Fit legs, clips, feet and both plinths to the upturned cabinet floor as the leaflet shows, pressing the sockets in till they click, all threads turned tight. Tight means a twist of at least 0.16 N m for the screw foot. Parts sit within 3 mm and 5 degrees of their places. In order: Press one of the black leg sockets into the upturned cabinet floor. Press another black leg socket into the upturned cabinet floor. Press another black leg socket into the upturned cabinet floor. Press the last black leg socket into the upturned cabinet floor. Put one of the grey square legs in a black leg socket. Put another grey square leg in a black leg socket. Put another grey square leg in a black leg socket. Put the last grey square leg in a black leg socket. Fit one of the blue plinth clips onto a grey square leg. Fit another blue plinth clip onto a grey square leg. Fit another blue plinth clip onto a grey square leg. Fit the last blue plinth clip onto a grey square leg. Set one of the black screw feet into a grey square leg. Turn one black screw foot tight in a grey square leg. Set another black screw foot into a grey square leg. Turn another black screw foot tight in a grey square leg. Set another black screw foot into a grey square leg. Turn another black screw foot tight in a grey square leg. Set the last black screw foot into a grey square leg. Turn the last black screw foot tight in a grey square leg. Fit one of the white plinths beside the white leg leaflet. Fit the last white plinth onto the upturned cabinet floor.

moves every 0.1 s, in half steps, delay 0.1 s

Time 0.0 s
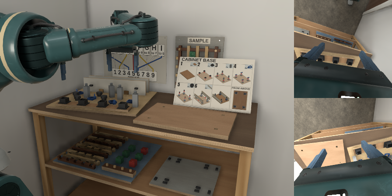C516 R472550520499600499405500532110e497505450 L389562542500600500405500533110e316491527

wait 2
B501497497
B503494494
B504491492
B505488490
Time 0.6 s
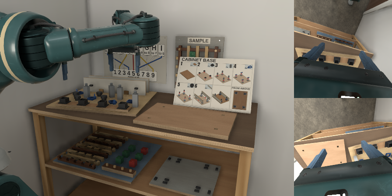C516 R475550519500600499406500534110e498505449 L392561541501600500406500534110e318491528

B506485487
B507483484
B508481482
B510478479
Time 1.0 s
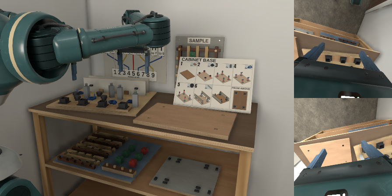C516 R486550515499600499407500537110e506505444 L404562541501600500407500538110e329491530

B511475477
B511473475
B512471473
B513469471
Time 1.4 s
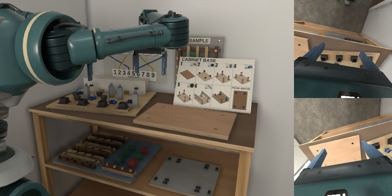C516 R504551507499600499410500544110e518505436 L424562539500600500410500544110e347491533

B514467470
B514465469
B514463467
B515462466
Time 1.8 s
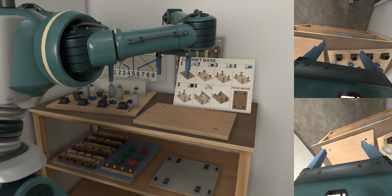C516 R526550495499600499414500552110e534505423 L449562534500600500415500552110e372491535

B516461465
B516461464
B516460463
B516459462
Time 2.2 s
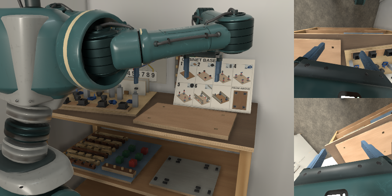C516 R551551478499600500420500561110e550505406 L479562525500600500421500561110e402491535

B516459462
B516459463
B517460463
B517459463
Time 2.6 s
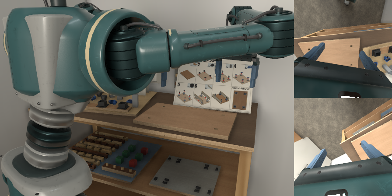C516 R575550458499600500428500569110e566505386 L508562513500600500428500569110e433491531

B516460463
B516461464
B515462465
B515463466
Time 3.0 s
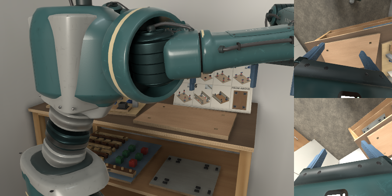C516 R596550436499600500436500577110e580505366 L536562498500600500436500577110e463491524

B514464468
B514466469
B513468471
B513470472
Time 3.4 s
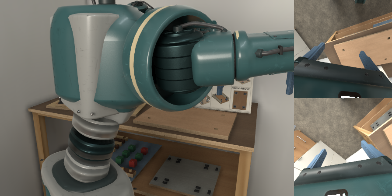C516 R612551415499600500443500582110e590505346 L558562482500600500443500583110e489491515

B512472474
B511474476
B510477479
B509479481
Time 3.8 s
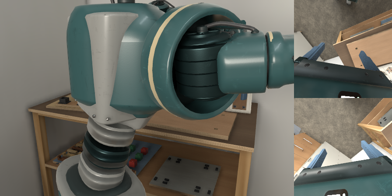C516 R624551397499600500450500586110e596505330 L575562468500600500450500587110e509491506

B507482483
B506484485
B505487488
B505490491
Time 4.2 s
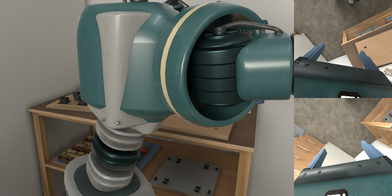C516 R630550385499600500454500589110e600505318 L585562458500600500454500589110e522491499

B503493494
B502496496
hold
hold
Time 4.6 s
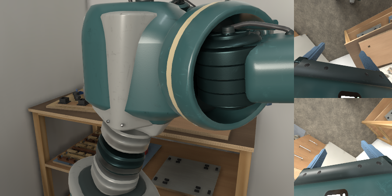C516 R633551381499600500455500590110e601505314 L589562455500600500456500590110e527491496

hold
hold
hold
B499500499
B497503496
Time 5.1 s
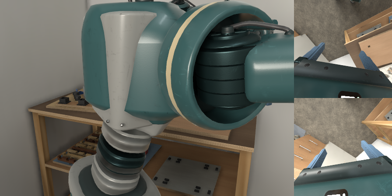C516 R632550381499600500455500590110e601505314 L588562455500600500456500590110e527491496

B492506491
B487511485
B482515479
B477519473
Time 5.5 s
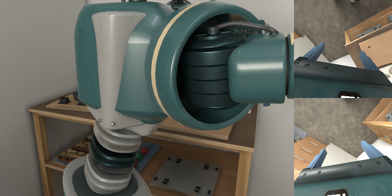C516 R627551378499600500458500591110e595505312 L586562453500600500459500591110e526491496

B472522467
B469526462
B466530458
B462533454
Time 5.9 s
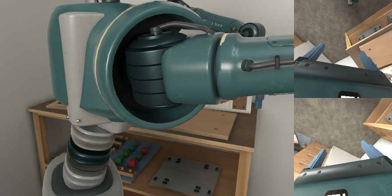C516 R611551368499600500468500595110e574505306 L577562447500600500468500595110e522491496

B459535451
B457537448
B455539445
B453540442
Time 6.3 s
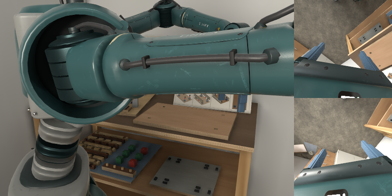C516 R584551357499600500482500598110e540505301 L563562440500600500483500598110e516491497

B453541442
B453542442
B453542442
B453541442
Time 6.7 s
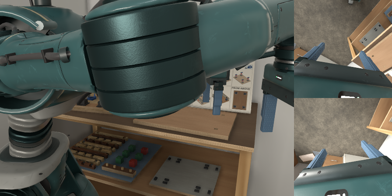C516 R552551349499600500500500600110e499505302 L546562435500600500500500600110e509491498

B453540443
B455538445
B457537448
B460534452
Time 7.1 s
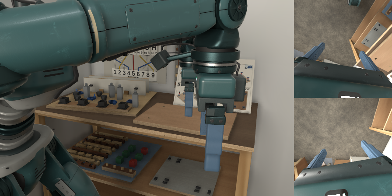C516 R520550346499600500516500599110e460505309 L528561432500600500517500599110e503491501

B463532455
B467528459
B470525464
B474522469
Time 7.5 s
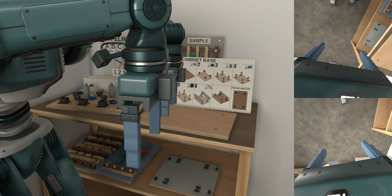C516 R496550348500600500529500596110e430505320 L514561432500600500529500596110e498491504

B479518474
B483513480
B488509486
B493505492
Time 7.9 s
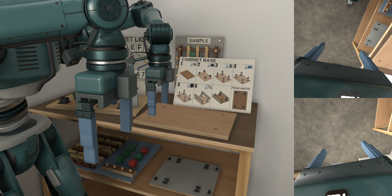C516 R482550351499600500536500593110e413505328 L507562433500600500536500593110e496491506

hold
hold
hold
hold
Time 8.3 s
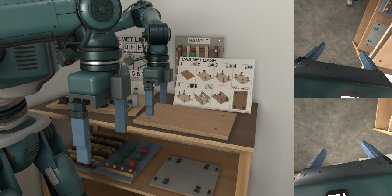C516 R481551351499600501537500593110e410505329 L506562433500600500537500593110e495491506

hold
E504500
E520499
E547498
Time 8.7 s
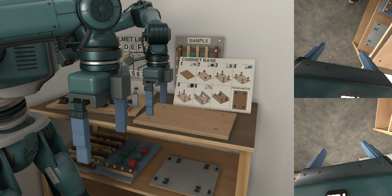C516 R481550351499600501537500593110e410505329 L506562433500600500537500593110e495491506

E579497
E609496
E634495
E651495
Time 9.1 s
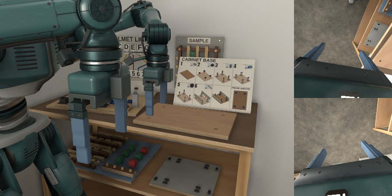C516 R481550351499600501537500593110e410505329 L506562433500600500537500593110e495491506

E659495
E658495
E648495
E629495
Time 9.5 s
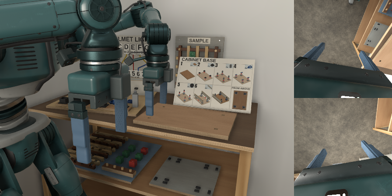C516 R481550351499600501537500593110e410505329 L506562433500600500537500593110e495491506

E602496
E570497
hold
hold
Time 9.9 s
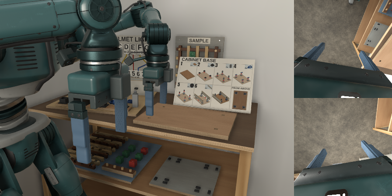C516 R481550351499600501537500593110e410505329 L506562433500600500537500593110e495491506

hold
hold
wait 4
L499500498
L498498497500502500500
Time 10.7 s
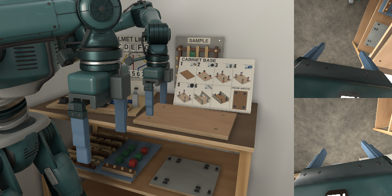C516 R481550351499600501537500593110e410505329 L506562433500600500537500593110e495491506

L495498494497504500500
L491498492497504500500e503510500
L489496488497504500500e504514499
L488494487496506501500e504514499
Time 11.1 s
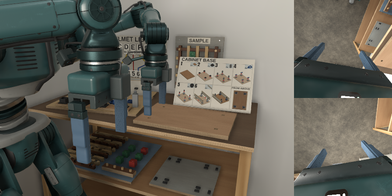C516 R481551351499600501537500593110e410505329 L505561432500600498539502592110e496492506

L486494485496508501500e503510500
L485494484494510499500e504516499
L483490480493510500500e506522501
L482488479492510499500e506522501
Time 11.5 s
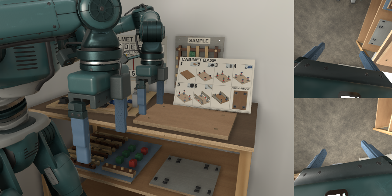C516 R481550351499600501537500593110e410505329 L502560428500600494545505589110e496495506

L482486479492510499500e504520499
L481482477489510498500e504522499
L481480474489510498500e506530501
L482476476488510497500e505528496
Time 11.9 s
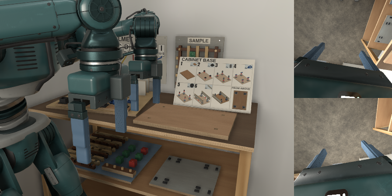C516 R481551351499600501537500593110e410505329 L498556424500599487551511585110e498500506

L482474476486510498500e504530499
L486470478485510496500e504530502
L489468478484510495500e504536502
L490464480482508496500e504538505
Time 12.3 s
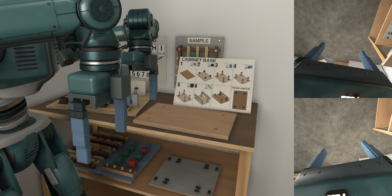C516 R481550351499600501537500593110e410505329 L494550419502597477558518579110e499506506

L495460484479506495500e502540503
L500456487478504494500e504540505
Re500500500 L504454492478500494500e501542504
L509450496478498494500e498544501
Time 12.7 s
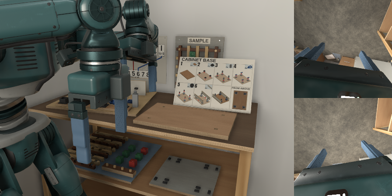C516 R481551351499600501537500593110e410505329 L494541415504592462562527574110e499514507

L516448501477496492500e498544507
L523448508476494491500e496546508
L532448516474490492500e493550508
L536448525475486493500e492550509
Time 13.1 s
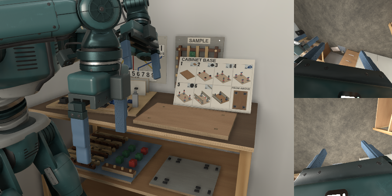C516 R481551351499600501537500593110e410505329 L498530416511584447561536570110e499524508

L543450535475482493500e490550513
L551452545475478493500e488550514
L557456557475474493500e485552514
L562460571475470493500e483550518
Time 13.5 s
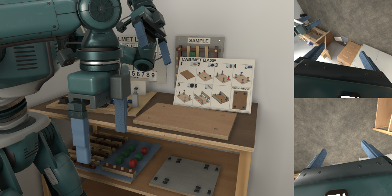C516 R481551351499600501537500593110e410505329 L507519425523572434553547570110e496534511

L565468584478466494500e480552517
L565476598479462495500e477552519
L565486608479458498500e474552522
L563494622483456500500e472550523
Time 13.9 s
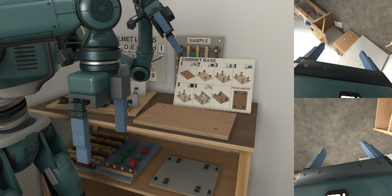C516 R481550351499600501537500593110e410505329 L521513444543559432536558573110e492546514

L558504636484452502500e471548521
L548512646484450505500e468548524
L526504630469458515500e471538521
L496482595447472529500e481522514
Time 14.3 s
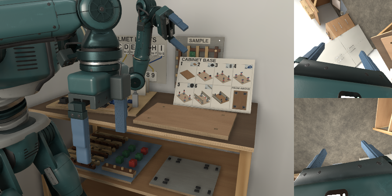C516 R481551351499600501537500593110e410505329 L533514473563552442509569572110e486556520

L475466571431484538500e487514510
L466460565425492540500e490510510
L458458568423496540500e489512508
L449450573420500540500e492510506
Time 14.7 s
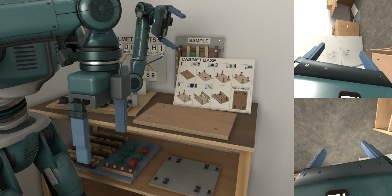C516 R481551351499600501537500593110e410505329 L527507490558535427480594529110e482560522

L440442574418504541500e495504504
L430442577418508541500e497502500
L421448581420514537500e498504497
L411456581423520534500
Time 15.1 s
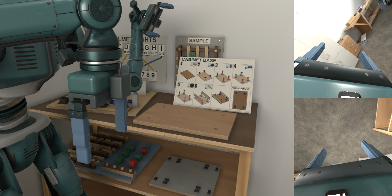C516 R481550351499600501537500593110e410505329 L514496507550503413452584475110e481562523

L400448564429530525500
L387436542435542516500e523478471
L378440531444552509500e535466459
L374456531451560504500e535462457
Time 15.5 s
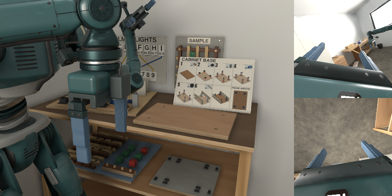C516 R481550351499600501537500593110e410505329 L492485520532465412431556454110e482561521

L373476534460562503500e532462459
L373492534468564501500e529460459
L376506527482560483500e529454461
L378520521493556458500e529448461
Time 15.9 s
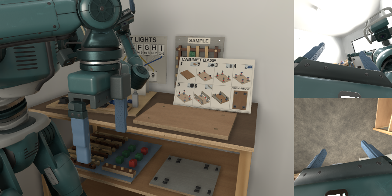C516 R481550351499600501537500593110e410505329 L466481527495442418414544474110e488554512

L384536519500550443500e529444461
L394552521502546436500e525440464
L405560526502538426500e523436471
L418566531501532417500
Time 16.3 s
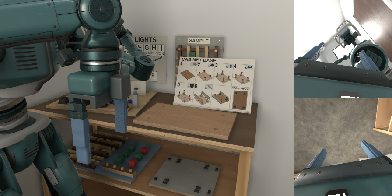C516 R481551351499600501537500593110e410505329 L443490531448454428434575499110e494543505

L435570536500530413500
L453576540498530414500
L469580543498530417500e510432490
L486580545499530421500
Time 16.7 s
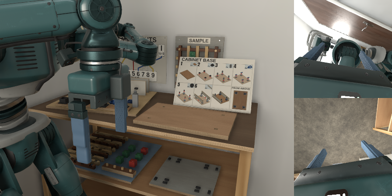C516 R481550351499600501537500593110e410505329 L431505539418496443491599506110e498528501

L502578546501528427500
L516574545500528430500e502438493
L528568544503528433500e498440497
L539560543504526438500e496442495
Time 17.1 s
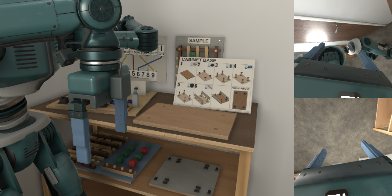C516 R481550351499600501537500593110e410504329 L432521549418541460544590502110e499514500

L547552540504524442500e495448496
L551542539506524444500e493448498
L555536537507522445500e492450499
L556526536507520450500e491456502
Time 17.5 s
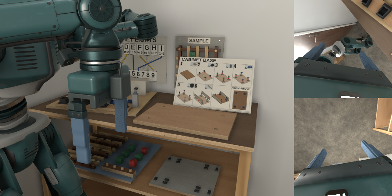C516 R481550351499600501537500593110e410505329 L442532557438574475578563493110e498503500

L558520534508518454500
L558514532509516458500
L556508528509516461500
L552502526508514464500
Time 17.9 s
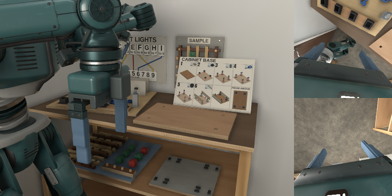C516 R481550351499600501537500593110e410505329 L455536564463592487592535485110e496493500

L547498523509512468500e490472503
L541496522509510471500e493478500
L539494519508510474500e491480502
L535492517506508478500
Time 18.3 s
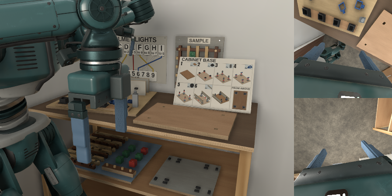C516 R481550351499600501537500593110e410505329 L464536569484599495596514478110e494487500

L528492514506506481500
L523492511505504484500
L518494507504504489500
L512496506502504493500
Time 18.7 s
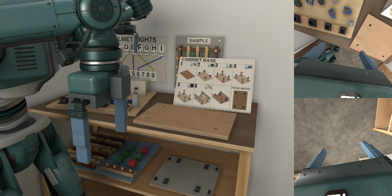C516 R481550351499600501537500593110e410505329 L470534572497600499597502474110e492483500

L508498504
L502500503500500497500
L500500500
hold
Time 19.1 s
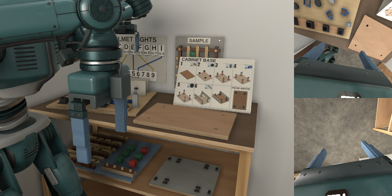C516 R481550351499600501537500593110e410505329 L472534573500600500596500473110e491482500

hold
L488520504
L476544508500500500460
L464568512500500500460
